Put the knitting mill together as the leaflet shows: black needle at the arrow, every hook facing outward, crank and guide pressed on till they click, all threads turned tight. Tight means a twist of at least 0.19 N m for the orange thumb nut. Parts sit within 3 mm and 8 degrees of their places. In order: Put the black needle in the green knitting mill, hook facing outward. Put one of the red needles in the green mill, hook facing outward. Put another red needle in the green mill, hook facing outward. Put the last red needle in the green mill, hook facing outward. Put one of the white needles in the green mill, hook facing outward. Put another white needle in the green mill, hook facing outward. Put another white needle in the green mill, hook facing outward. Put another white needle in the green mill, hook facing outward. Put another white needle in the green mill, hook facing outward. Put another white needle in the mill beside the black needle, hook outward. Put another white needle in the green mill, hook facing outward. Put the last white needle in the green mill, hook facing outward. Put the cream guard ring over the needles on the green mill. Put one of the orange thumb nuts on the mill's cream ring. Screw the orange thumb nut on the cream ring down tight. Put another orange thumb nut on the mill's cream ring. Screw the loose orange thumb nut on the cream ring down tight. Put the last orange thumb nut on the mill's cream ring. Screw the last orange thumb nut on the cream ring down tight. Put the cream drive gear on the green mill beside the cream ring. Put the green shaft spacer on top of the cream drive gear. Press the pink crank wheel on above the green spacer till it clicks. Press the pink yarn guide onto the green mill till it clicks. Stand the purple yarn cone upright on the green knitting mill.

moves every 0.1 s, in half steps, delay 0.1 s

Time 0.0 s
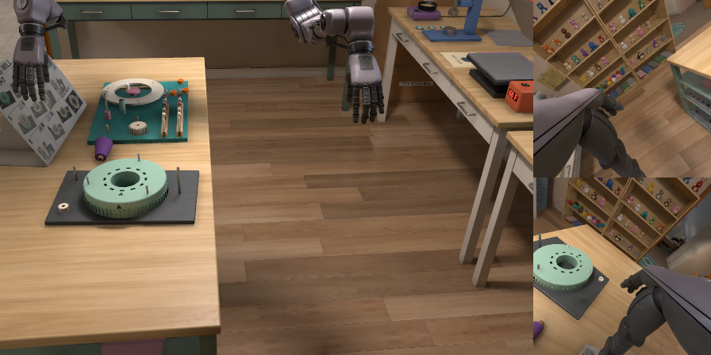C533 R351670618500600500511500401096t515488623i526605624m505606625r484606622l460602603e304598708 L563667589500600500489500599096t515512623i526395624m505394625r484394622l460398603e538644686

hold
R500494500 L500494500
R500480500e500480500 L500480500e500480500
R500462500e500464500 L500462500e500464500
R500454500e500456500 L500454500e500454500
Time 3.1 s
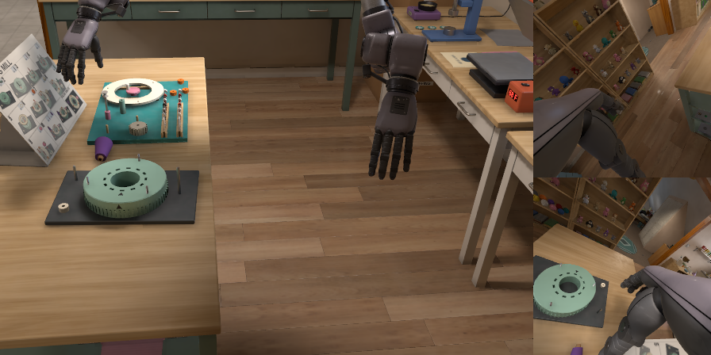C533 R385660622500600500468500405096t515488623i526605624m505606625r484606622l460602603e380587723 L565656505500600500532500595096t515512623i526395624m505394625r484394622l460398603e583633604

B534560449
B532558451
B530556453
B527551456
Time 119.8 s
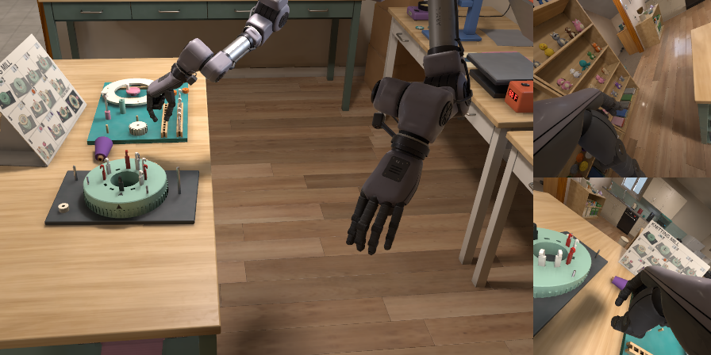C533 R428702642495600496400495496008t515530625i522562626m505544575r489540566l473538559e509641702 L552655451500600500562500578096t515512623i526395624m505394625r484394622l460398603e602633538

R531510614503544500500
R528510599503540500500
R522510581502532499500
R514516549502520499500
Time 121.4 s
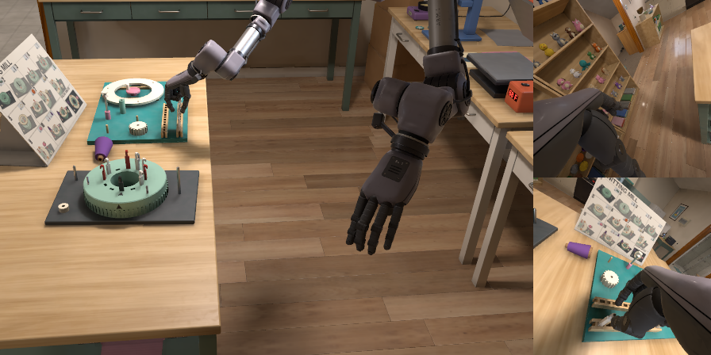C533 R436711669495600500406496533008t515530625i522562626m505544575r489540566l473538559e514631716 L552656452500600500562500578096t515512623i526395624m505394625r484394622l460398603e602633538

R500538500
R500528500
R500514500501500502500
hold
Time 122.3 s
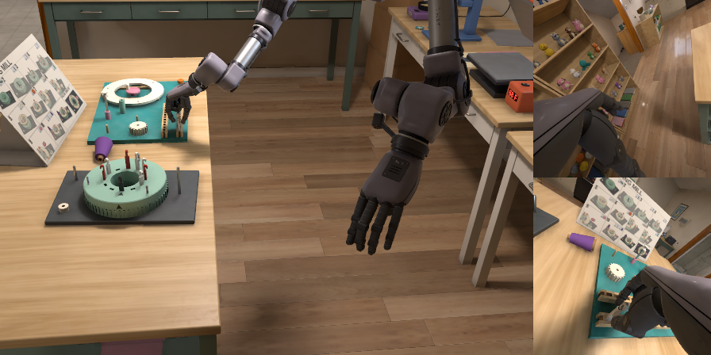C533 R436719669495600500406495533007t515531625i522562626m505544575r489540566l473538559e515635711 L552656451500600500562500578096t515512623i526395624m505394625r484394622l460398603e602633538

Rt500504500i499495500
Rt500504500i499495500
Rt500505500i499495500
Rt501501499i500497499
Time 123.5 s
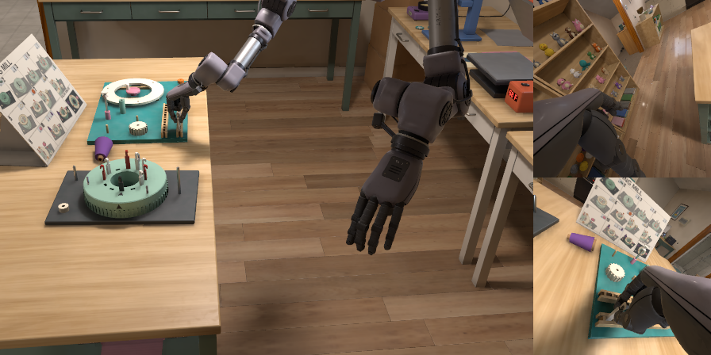C533 R436719669495600500406495533000t514539624i521554625m505544569r489540561l473538555e515635711 L552655451500600500562500578096t515512623i526395624m505394625r484394622l460398603e602633538

R500490500t503510497m500500497r500501497l500501498
R500474500
R495458494499496498500m500500497r500501498l500501498
R486450481498486497500
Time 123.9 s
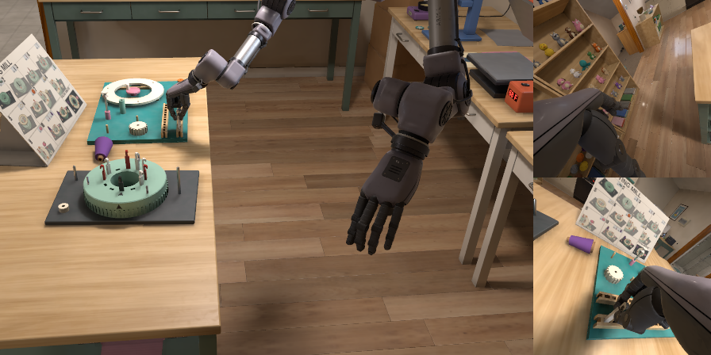C533 R436716669495600500406495532000t514539624i521554625m505544565r488541557l473539553e515634712 L552656451500600500562500578096t515512623i526395624m505394625r484394622l460398603e602633538

R465450456497470492500
R444458424495450489500m500501498r500501499l500501499
R429464403495436489500
R425464398495428494500
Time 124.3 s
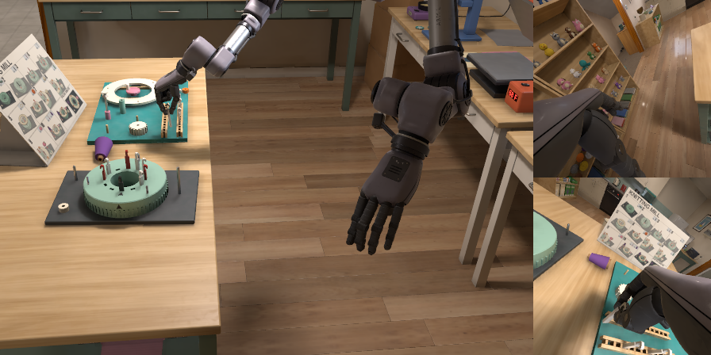C533 R428706658501600497400501507000t514539624i521554625m505544563r488542556l472540551e506631716 L552656451500600500562500578096t515512623i526395624m505394625r484394622l460398603e602633538

R428464406498428497500
R431468417501432502500
R433472430504436505500
R434476437505440506500
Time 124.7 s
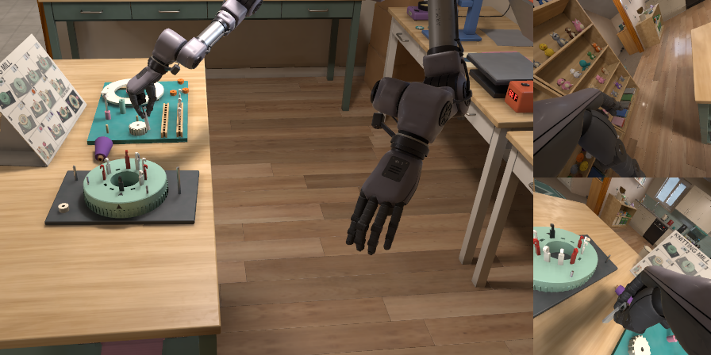C533 R413700639504600498409503458000t514539624i521554625m505545562r488542556l472540551e489632710 L552656452500600500562500578096t515512623i526395624m505394625r484394622l460398603e602633538

R438484446506444505500
R446494450508448504500
R450498450506448505500
R459504451505450504500
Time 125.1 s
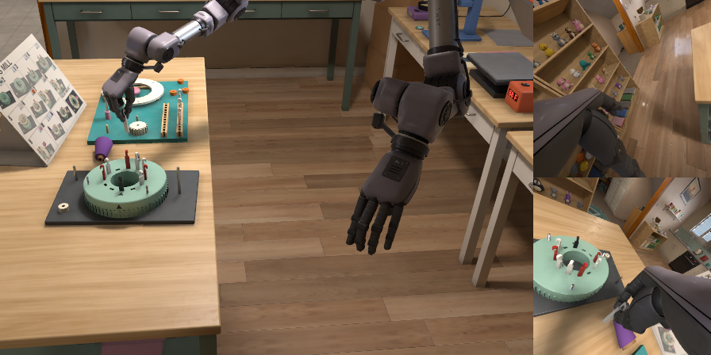C533 R400697628500600504433503426000t514539624i521554625m505545562r488542556l472540551e476633700 L552656451500600500562500578096t515512623i526395624m505394625r484394622l460398603e602633538

R469510448504448502500
R481514440503446500500
R494518428498444497500
R510518416492440496500
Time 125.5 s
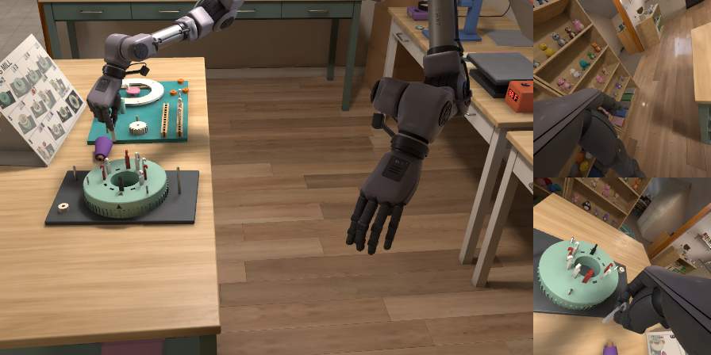C533 R395699616498600505465504406000t514539624i521554625m505545562r488542556l472540551e468636685 L552656452500600500562500578096t515512623i526395624m505394625r484394622l460398603e602633538

R523512413488442494500
R532508412485446493500
R528510430486458495500
R518518460490476497500
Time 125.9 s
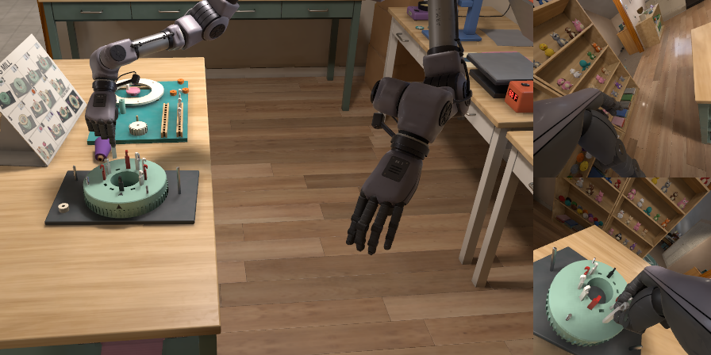C533 R400702597502600496504496400000t514539624i521554625m505545562r488542556l472540551e463636666 L552655451500600500562500578096t515512623i526395624m505394625r484394622l460398603e602633538

R509520486
R503512498500498500500
hold
Rt504511497r500501500
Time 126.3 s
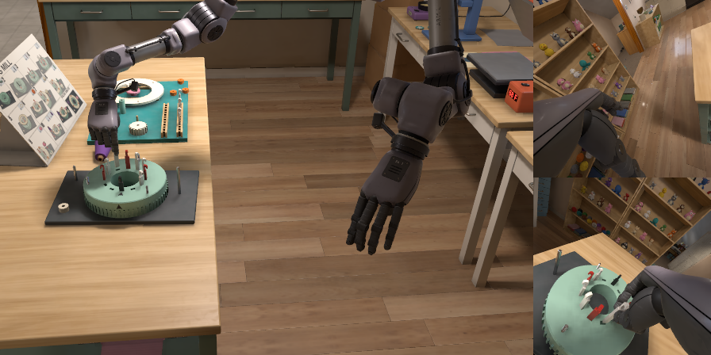C533 R402705594503600494511493401000t514539624i521554625m505545562r488542556l472540551e462636659 L552656451500600500562500578096t515512623i526395624m505394625r484394622l460398603e602633538

hold
hold
hold
hold
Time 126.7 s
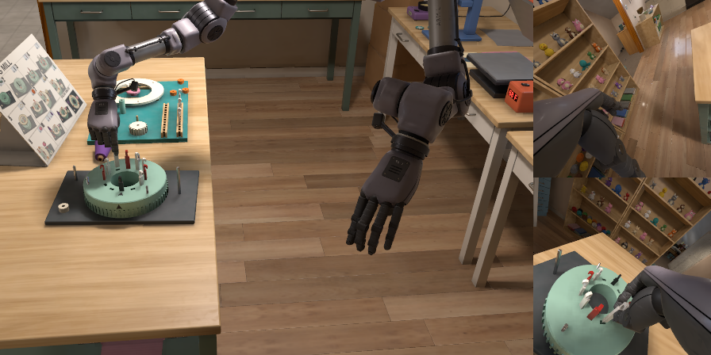C533 R402705594503600494511494401000t515539624i521554625m505545562r488543556l472540551e462636659 L552656451500600500562500578096t515512623i526395624m505394625r484394622l460398603e602633538

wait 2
R500502500
R498504501499500498500
R497508500
R497510500
R502512499
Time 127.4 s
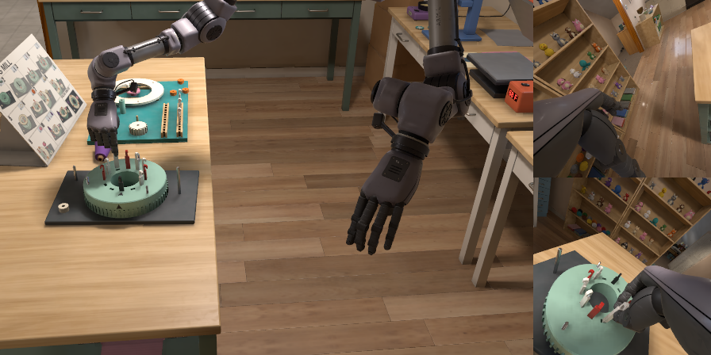C533 R401706594503600493511493401000t515539624i521554625m505545562r488543556l472540551e461635659 L552656452500600500562500578096t515512623i526395624m505394625r484394622l460398603e602633538

R500512500
R500510500
R500510500
R500512500
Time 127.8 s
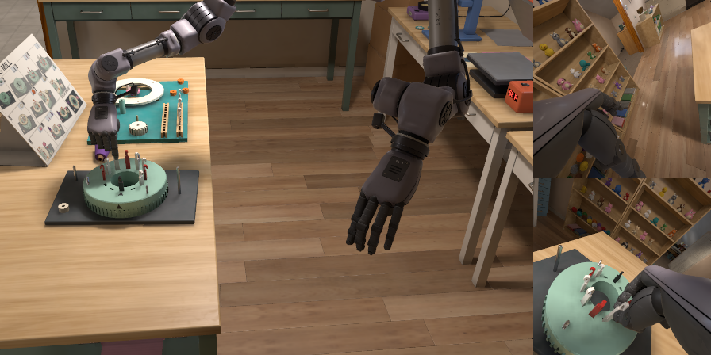C533 R401708594503600493511493401000t515539624i521554625m505545562r488543556l472540551e461635657 L552655451500600500562500578096t515512623i526395624m505394625r484394622l460398603e602633538

R500512500
R499510498
R500510500
R500510500
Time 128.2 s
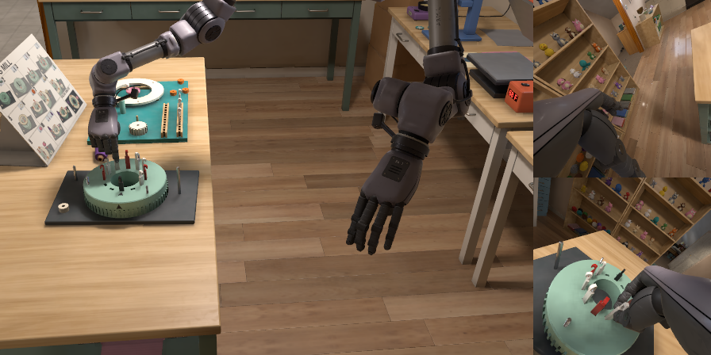C533 R401711594503600493511493401000t515539624i521554625m505545562r488543556l472540551e460635655 L552656451500600500562500578096t515512623i526395624m505394625r484394622l460398603e602633538

R501512502
R500510500
hold
hold
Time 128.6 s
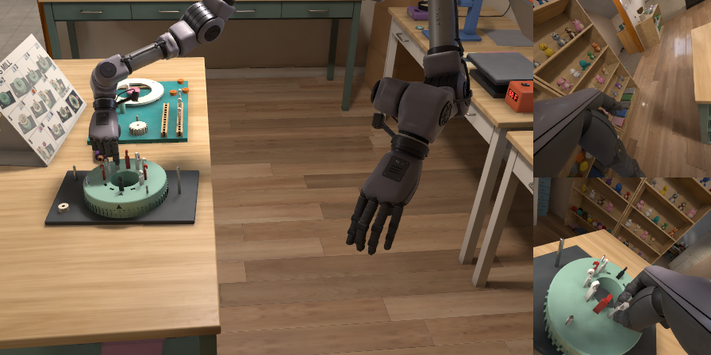C533 R401713594504600493511493401000t515539624i521554625m505545562r488543556l472540551e460634654 L552656451500600500562500578096t515512623i526395624m505394625r484394622l460398603e602633538

hold
hold
Rt501505498i499495498
Rt501500500i500499500
Rt500499500i500501500
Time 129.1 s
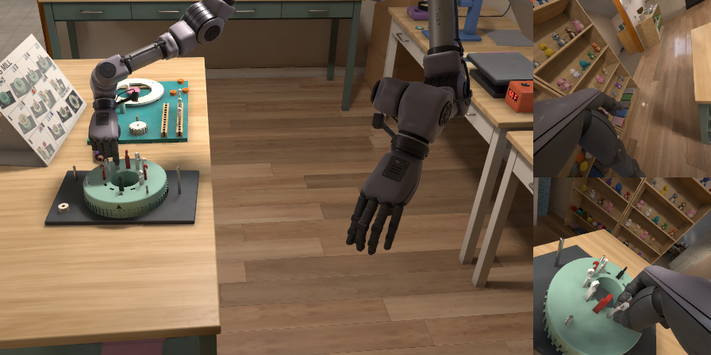C533 R401713594503600493511493401000t515539624i521554625m505545562r488543556l472540551e460634654 L552656451500600500562500578096t515512623i526395624m505394625r484394622l460398603e602633538

hold
Rt500499500i500501500
hold
Rt500495500i500505500m500500501
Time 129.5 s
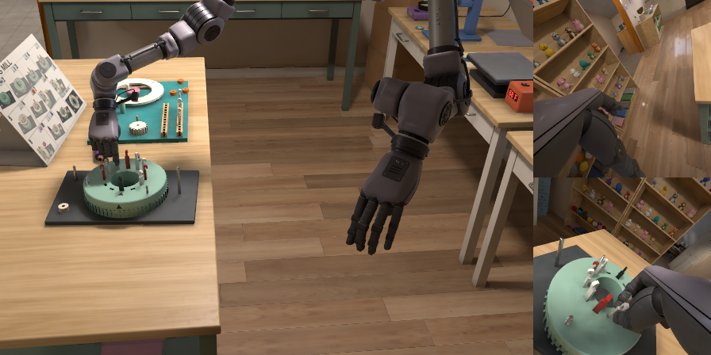C533 R401713594503600493511493401000t514537624i521556626m505545562r488543556l472540551e460634654 L552656451500600500562500578096t515512623i526395624m505394625r484394622l460398603e602633538

Rt500494500i500506500m500499505r500498504l500499504
Rm500498507r500499505
Rm500498508r500499505l500499505
Rm500500506r500499505l500499504
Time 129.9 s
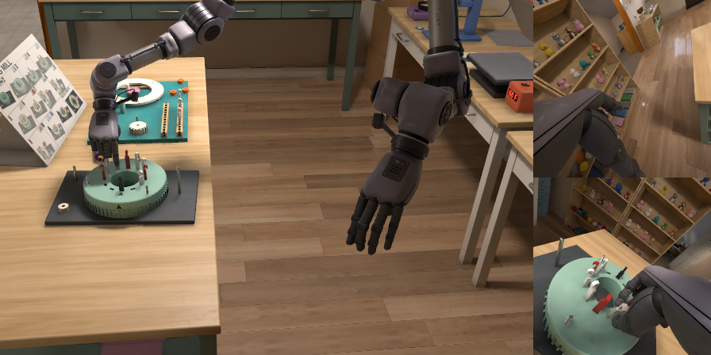C533 R401713594503600493511493401006t514531624i522562626m505543568r488542560l473539555e460634654 L552656451500600500562500578096t515512623i526395624m505394625r484394622l460398603e602633538

Rm500501504r500499505l500499504
R500490500m500501503r500499504
R500472500
R502450506499498498500
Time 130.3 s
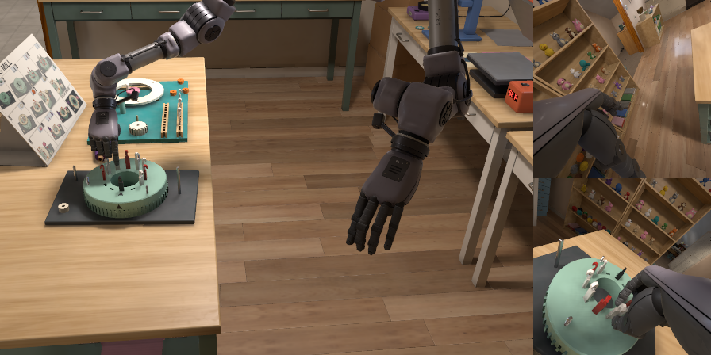C533 R401711594503600493511493401007t514531624i522562626m505544574r489541566l473538559e460634654 L552655451500600500562500578096t515512623i526395624m505394625r484394622l460398603e602633538

R507428517499496498500
R518432544500486500500
R532466578500468500500
R543494605502456499500
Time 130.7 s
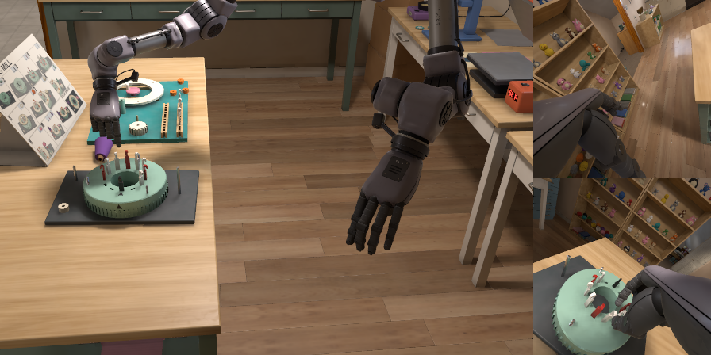C533 R404699600503600493518493402007t514531624i522562626m505544574r489540566l473538559e461635666 L552655451500600500562500578096t515512623i526395624m505394625r484394622l460398603e602633538

R545506616502454499500
R548510616502454499500
R549512618499454498500
R545510616499454498500
